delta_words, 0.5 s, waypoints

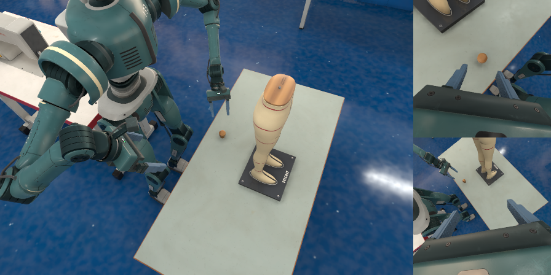R -191 612 352, 45 82 35, 61 0 -79, 108. L 2 1063 818, 7 80 -60, -99 0 -11, 65. Base. Camera 1175, -5 84 54, 100 6 0

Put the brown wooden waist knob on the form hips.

R down 1 away 1 L right 7 down 88 near 65 tipaway 0 B500500500
